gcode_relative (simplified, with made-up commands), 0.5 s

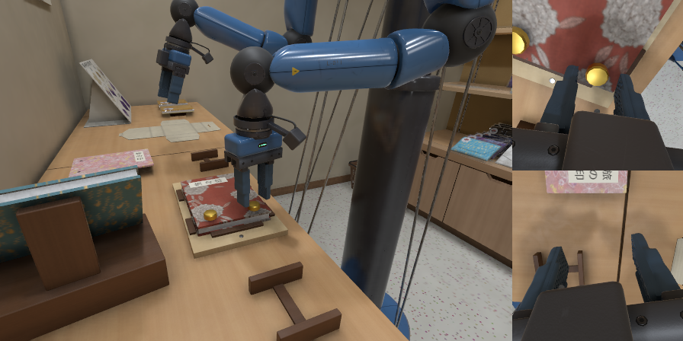R 468 -184 196, 30 6 -95, 45 -89 8, 66. L 279 193 64, 0 0 -100, -89 -46 0, 39. Base. Camera 348 662 323, -14 -90 -40, -99 16 0

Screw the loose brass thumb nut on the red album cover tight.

T2 G91 G1 X-0.3 Y0.0 Z14.7
